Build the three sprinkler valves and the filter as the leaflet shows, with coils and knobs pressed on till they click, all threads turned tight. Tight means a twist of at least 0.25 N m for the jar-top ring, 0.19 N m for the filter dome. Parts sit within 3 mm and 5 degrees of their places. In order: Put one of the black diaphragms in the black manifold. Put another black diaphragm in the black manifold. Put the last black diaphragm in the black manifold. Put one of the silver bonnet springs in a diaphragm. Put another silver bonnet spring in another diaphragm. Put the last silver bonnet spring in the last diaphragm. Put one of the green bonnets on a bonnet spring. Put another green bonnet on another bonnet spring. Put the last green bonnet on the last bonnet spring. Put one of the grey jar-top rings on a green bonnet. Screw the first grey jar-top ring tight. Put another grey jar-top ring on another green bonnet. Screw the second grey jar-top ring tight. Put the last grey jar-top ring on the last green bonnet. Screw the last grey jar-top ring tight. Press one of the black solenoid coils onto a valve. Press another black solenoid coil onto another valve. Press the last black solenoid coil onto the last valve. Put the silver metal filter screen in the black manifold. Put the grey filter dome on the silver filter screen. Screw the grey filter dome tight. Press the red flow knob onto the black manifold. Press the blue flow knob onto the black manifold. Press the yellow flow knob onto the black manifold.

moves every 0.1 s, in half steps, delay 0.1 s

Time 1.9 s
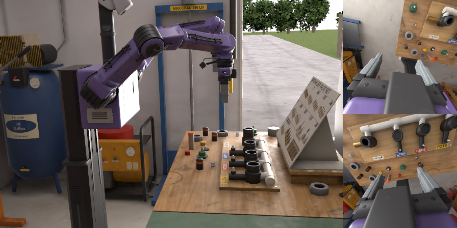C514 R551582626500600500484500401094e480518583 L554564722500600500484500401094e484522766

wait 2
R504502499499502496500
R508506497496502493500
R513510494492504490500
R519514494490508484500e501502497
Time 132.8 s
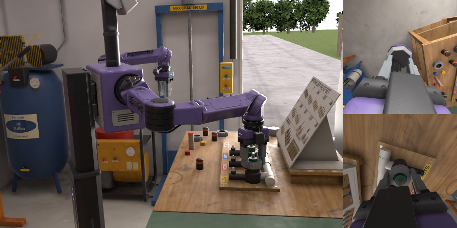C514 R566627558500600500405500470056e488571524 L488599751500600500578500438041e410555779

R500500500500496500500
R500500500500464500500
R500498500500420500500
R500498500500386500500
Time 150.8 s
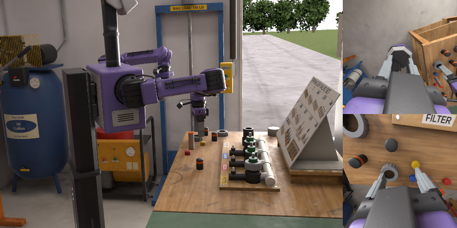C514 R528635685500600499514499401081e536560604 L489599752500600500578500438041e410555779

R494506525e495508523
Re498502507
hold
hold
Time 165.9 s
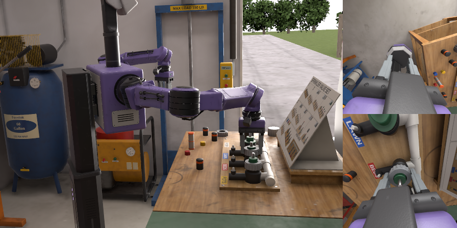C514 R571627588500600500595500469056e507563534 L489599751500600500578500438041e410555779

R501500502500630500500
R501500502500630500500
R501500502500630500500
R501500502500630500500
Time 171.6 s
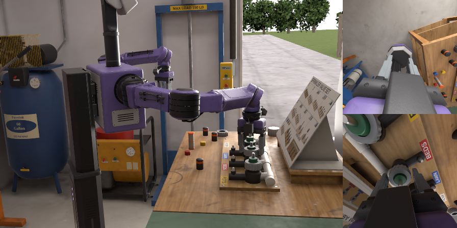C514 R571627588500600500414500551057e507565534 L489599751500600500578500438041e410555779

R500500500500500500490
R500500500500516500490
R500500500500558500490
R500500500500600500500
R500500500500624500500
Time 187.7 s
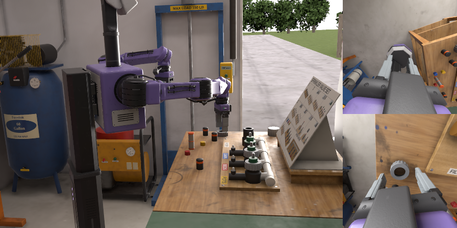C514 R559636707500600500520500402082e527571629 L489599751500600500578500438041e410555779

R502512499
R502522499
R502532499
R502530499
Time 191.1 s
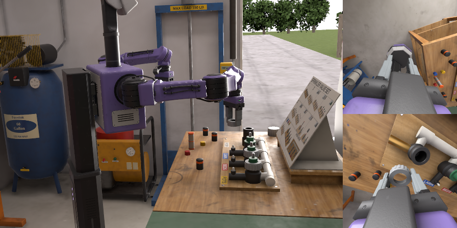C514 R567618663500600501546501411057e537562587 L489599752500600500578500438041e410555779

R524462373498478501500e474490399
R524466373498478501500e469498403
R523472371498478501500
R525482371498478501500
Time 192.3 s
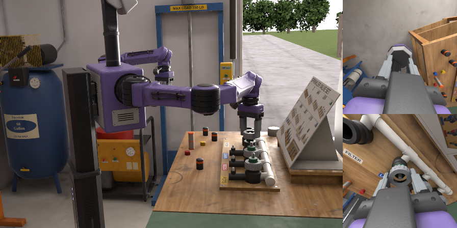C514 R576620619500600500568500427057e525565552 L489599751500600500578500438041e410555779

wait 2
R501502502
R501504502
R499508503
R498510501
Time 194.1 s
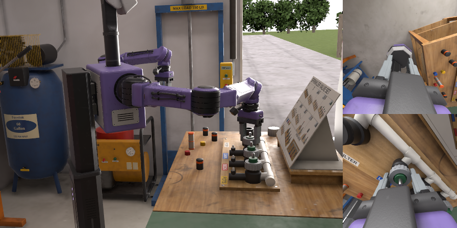C514 R576626619500600500568500427057e525567553 L488599751500600500578500438041e410555779

R500504500500592500500e499494498
R500504500500626500500
R500504500500632500500e500492500
R500504500500634500500
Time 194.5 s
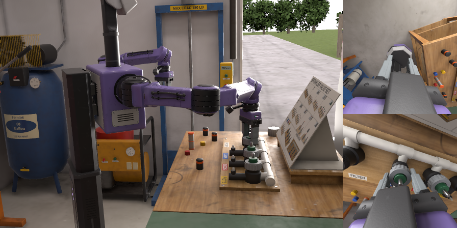C514 R576626619500600500521500402057e525566553 L488599751500600500578500438041e410555779

R500504500500634500500
R500504500500634500500e500488500
R500504500500634500500
R500504500500634500500e500494500
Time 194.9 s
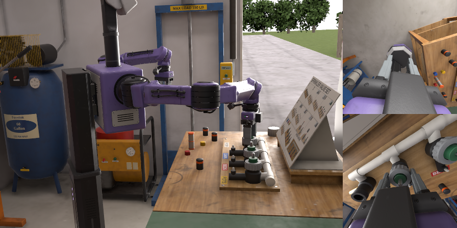C514 R576626619500600500443500418057e525563553 L488599751500600500578500438041e410555779

R500504500500626500500
R500504500500588500500
R501504502500546500500
hold
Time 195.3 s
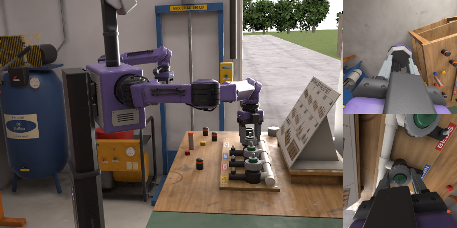C514 R576626619500600500404500471057e525561553 L488599751500600500578500438041e410555779

hold
hold
R501500502
hold
hold
hold
R500500500
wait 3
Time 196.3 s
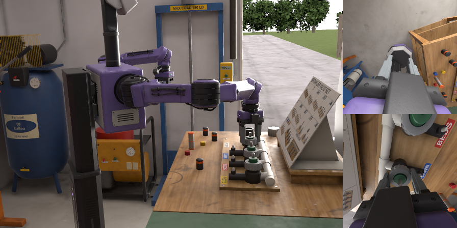C514 R576626619500600500403500474057e525561553 L488599751500600500578500438041e410555779

R501500502500500500510
hold
hold
R500500500500472500500
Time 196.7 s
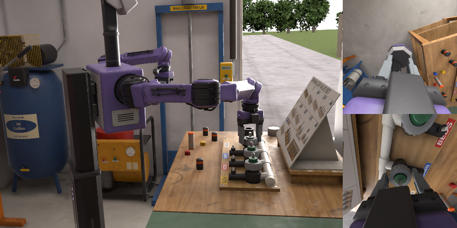C514 R576626619500600500404500474067e525561553 L488599751500600500578500438041e410555779

R500502500500428500500
R500502500500388500500e499516496
R500502500500372500500
R499502498500368500500
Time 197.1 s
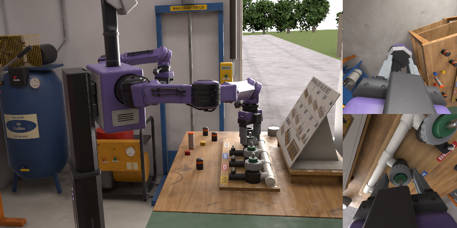C514 R576626620500600500425500434067e525562553 L488599751500600500578500438041e410555779

R500500500500368500500e499512496
R500500500500366500500
R500500500500366500500e501516497
R500500500500366500500
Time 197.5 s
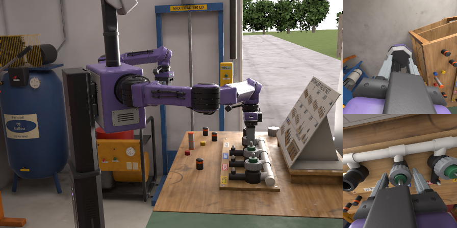C514 R576626619500600500497500400067e525565553 L488599751500600500578500438041e410555779

R500500500500368500500e498516501
R500498500500368500500
R497500499500368500500e501514502
R500500500500366500500
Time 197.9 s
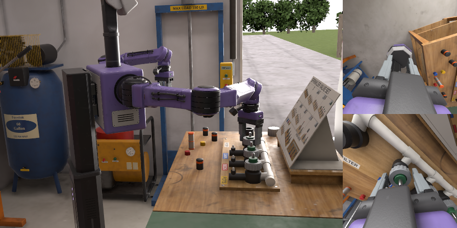C514 R576626619500600500571500430067e525567552 L489599751500600500578500438041e410555779

R500500500500366500500e497518499
R500500500500366500500
R500500500500368500500
R500500500500368500500e497514499
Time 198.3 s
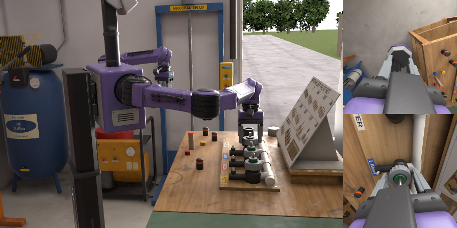C514 R576626619500600500600500506067e525570553 L489599751500600500578500438041e410555779

R500500500500368500500
R500500500500368500500e497516499
R500500500500368500500
R499500498500366500500e498518501
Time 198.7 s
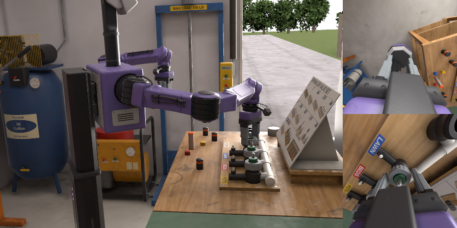C514 R576626619499600500564500577067e525572553 L488599751500600500578500438041e410555779

R500498500502366499500
R500500500502366499500
R500500500500368500500e498516501
R500500500500368500500
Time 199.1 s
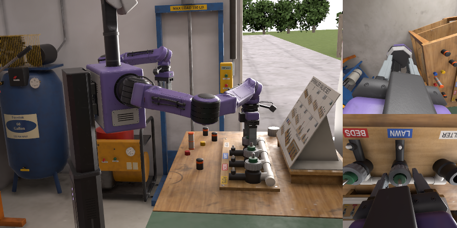C514 R576626619500600500487500599067e525574553 L489599751500600500578500438041e410555779

R500500500500368500500
R500498500500380500500e499514503
R500500500500400500500
R500500500500426500500
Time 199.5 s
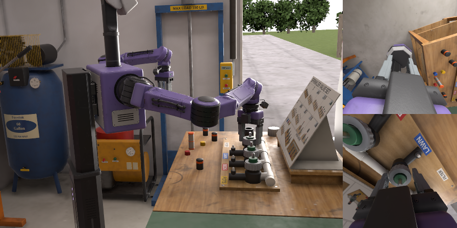C514 R576626619500600499421500561067e524577553 L489599751500600500578500438041e410555779

R500500500500450500500
R500498500500470500500
hold
hold
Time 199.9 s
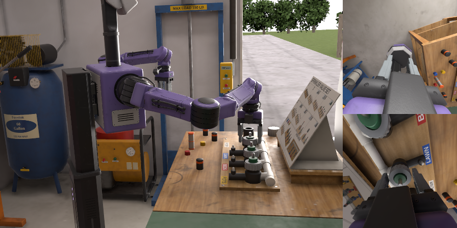C514 R576626619500600499406500535067e524578554 L489599751500600500578500438041e410555779

R500500500500500500460
R500500500500500500460
R500500500500500500460
R500500500500500500490
R500500500500502500490
R500500500500528500490e500502500
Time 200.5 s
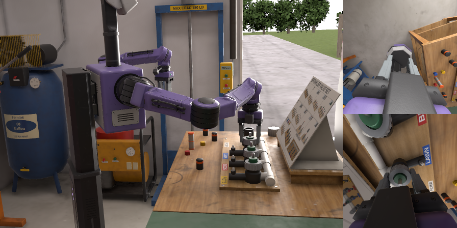C514 R576626619500600499406500534056e524578554 L488599751500600500578500438041e410555779

R500500500500572500500
R500500500500610500500
R500500500500626500500e498488494
R500500500500630500500
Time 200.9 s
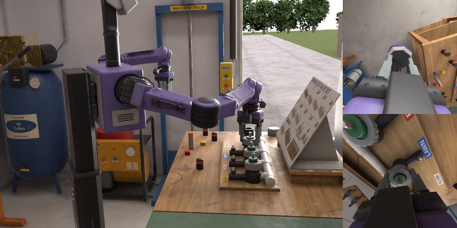C514 R576626619500600500423500564056e524577553 L489599751500600500578500438041e410555779

R500500500500630500500
R500500500499630498500e502486499
R500500500499630498500
R500500500500630500500
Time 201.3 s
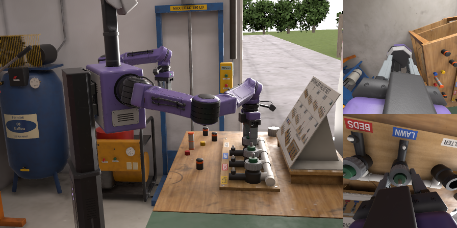C514 R576626619500600500493500600056e525574553 L488599751500600500578500438041e410555779

R500500500500630500500e499490496
R500500500500630500500
R501500502500630500500
R501500502498630501500e499488498
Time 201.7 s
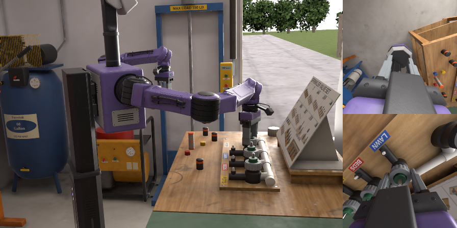C514 R576626619500600500567500574056e525572553 L488599751500600500578500438041e410555779

R501500502498630501500
R501500502498630501500
R501500502498630501500e499488498
R501500502498630501500
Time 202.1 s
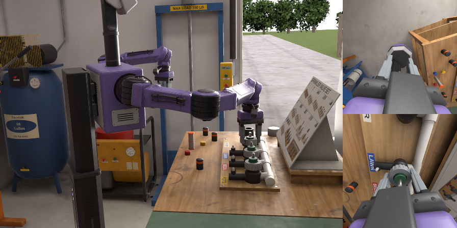C514 R576626619500600501600500503056e525570552 L488599751500600500578500438041e410555779

R501500502500630500500
R501500502500630500500e503486503
R501500502500632500500
R501500502500630500500e501492502
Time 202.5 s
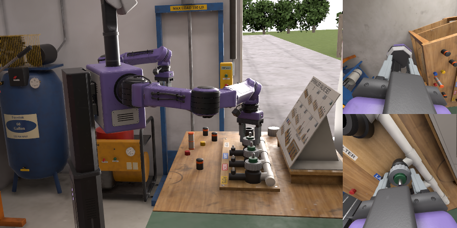C514 R576627619500600500571500430056e525567552 L488599751500600500578500438041e410555779

R501500502500630500500
R501500502500630500500
R503500501500630500500e504488505
R503500501500630500500
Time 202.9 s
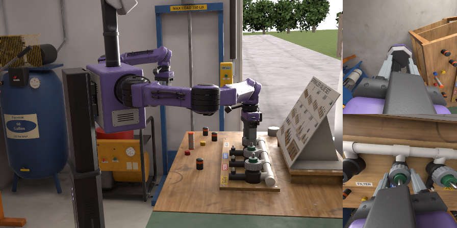C514 R576627619501600500499500400056e525565552 L488599751500600500578500438041e410555779

R503500501500630500500
R502500499500630500500e501486502
R502500499500630500500
R502500499500602500500
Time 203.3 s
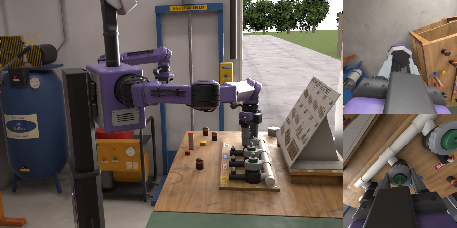C514 R576627619500600500427500432056e525562553 L488599751500600500578500438041e410555779

R500500500500560500500
hold
hold
hold
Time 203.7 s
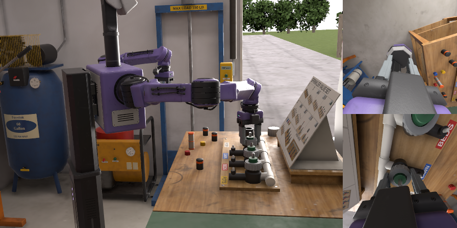C514 R576627619500600500404500472056e525560553 L488599751500600500578500438041e410555779

R500500500500500500511
hold
hold
R500500500500472500500e499514496
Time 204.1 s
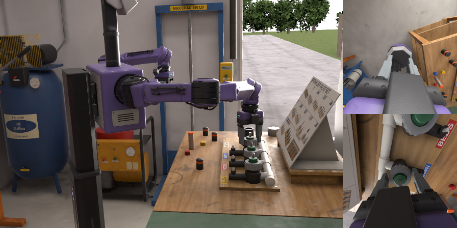C514 R576627619500600500404500472067e525560553 L489599751500600500578500438041e410555779

R500500500500426500500
R500500500500388500500
R500500500500372500500
R500500500500368500500e502516499
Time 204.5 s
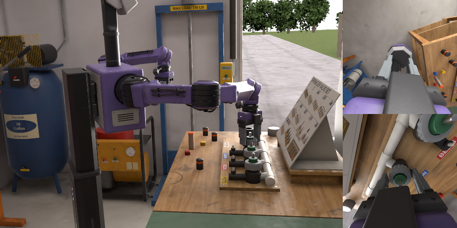C514 R576627619501600500420500440067e525562553 L489599751500600500578500438041e410555779

R500500500500366500500
R500500500500366500500
R500500500500366500500e500514500
R500500500500368500500
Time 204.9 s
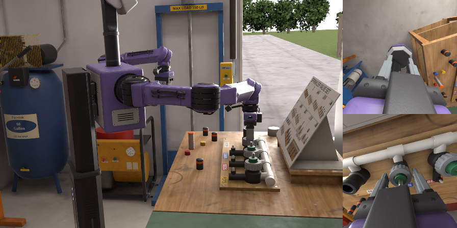C514 R576627619501600500490500401067e525565552 L489599751500600500578500438041e410555779

R500500500500368500500e499518503
R500498500500368500500
R499502498498366501500e501518504
R500502500500366500500
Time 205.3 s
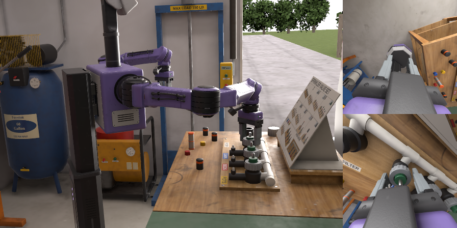C514 R576627620500600501566500425067e525567552 L489599752500600500578500438041e410555779

R500502500500366500500
R500500500500368500500e501512502
R500498500500368500500
R500500500500368500500e497518499
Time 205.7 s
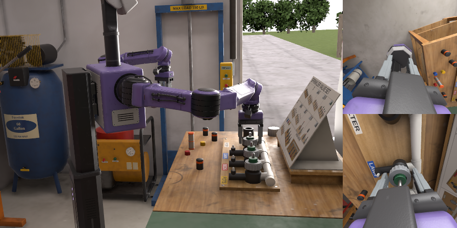C514 R576627619500600500600500498067e525569553 L489599751500600500578500438041e410555779

R500500500500366500500
R499500498500366500500
R500498500500366500500e497512499
R500500500500368500500
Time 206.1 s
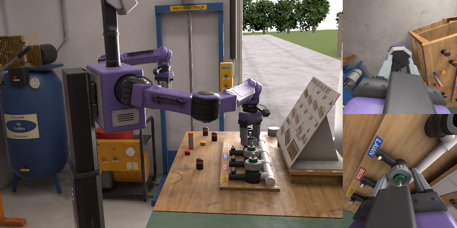C514 R576627619499600500569500572067e525572553 L489599751500600500578500438041e410555779

R500500500502368499500e499522503
R500500500502368499500
R500500500500366500500
R500500500500366500500e499514503
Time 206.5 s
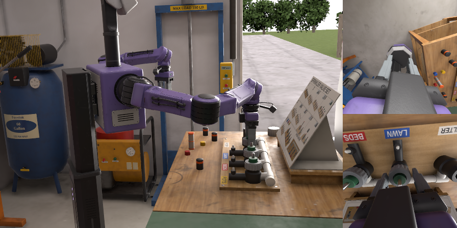C514 R576627619499600500495500600067e525575553 L489599751500600500578500438041e410555779

R500500500500368500500
R500500500500380500500
R500500500500400500500e498514501
R500500500500426500500
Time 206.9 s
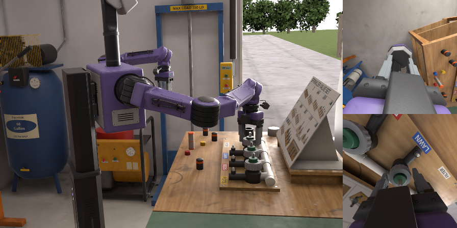C514 R576627619500600500424500565067e524577553 L489599751500600500578500438041e410555779

R500500500500450500500
R500498500500472500500
R499500498500486500500
hold
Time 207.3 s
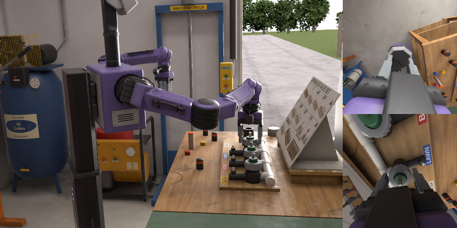C514 R576627619500600499406500533067e524579554 L489599751500600500578500438041e410555779

R500500500500500500460
R500500500500502500460
R500500500500502500460
R500500500500500500490
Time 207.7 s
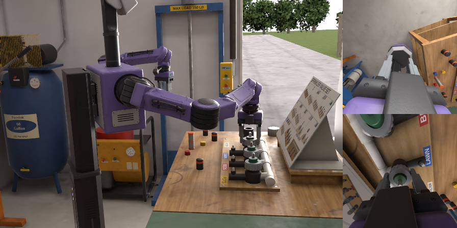C514 R576627619500600500405500531057e524579554 L488599751500600500578500438041e410555779

R500500500500500500490
R500500500500528500490
R500500500500572500500e499494498
R500500500500610500500
R500500500500628500500
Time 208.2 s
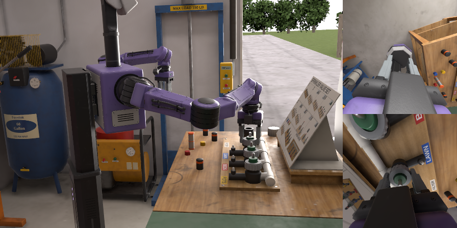C514 R576627619500600500412500547057e524578553 L489599751500600500578500438041e410555779

R500500500500632500500e501486497
R500500500500632500500
R500500500500632500500
R500500500500632500500e502486499
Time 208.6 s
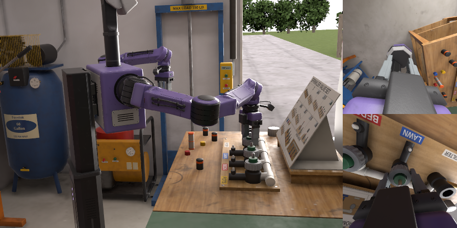C514 R576627619500600500472500596057e524575553 L488599751500600500578500438041e410555779

R500500500498632501500
R500500500498630501500e499492498
R500500500500630500500
R500500500498632501500
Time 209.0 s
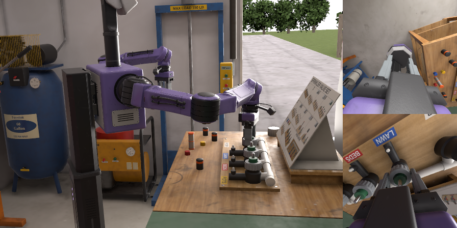C514 R576627619500600500550500586057e525573553 L488599751500600500578500438041e410555779

R501500502498632501500e503488503
R501500502498632501500
R501500502498632501500
R501500502500632500500e503488503
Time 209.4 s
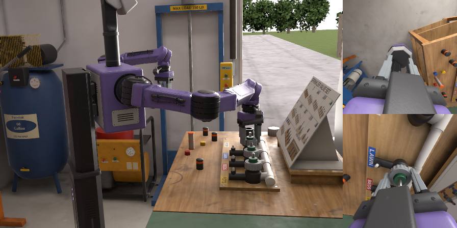C514 R576627619500600500597500523057e525571552 L488599751500600500578500438041e410555779

R501500502500632500500
R501500502500632500500
R501500502500632500500e500490500
R501500502500632500500
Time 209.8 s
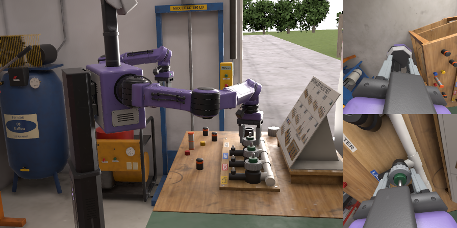C514 R576627619500600500583500444057e525568552 L488599751500600500578500438041e410555779

R501500502500630500500
R501500502500630500500e501488502
R501500502500632500500
R501500502500632500500
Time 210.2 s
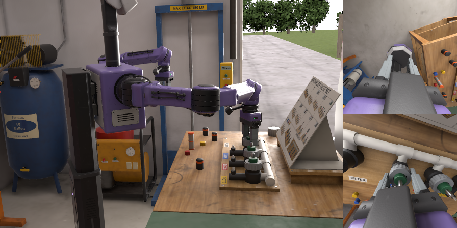C514 R576627619500600500517500401057e525566553 L488599751500600500578500438041e410555779

R501500502500632500500e500488500
R501500502500632500500
R500500500500632500500
R500500500500632500500e501486502
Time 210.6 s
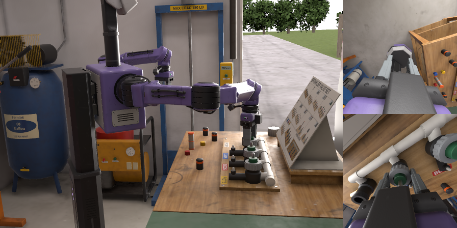C514 R576627619500600500440500420057e525563553 L488599751500600500578500438041e410555779

R500500500500604500500
R500500500500560500500
hold
hold
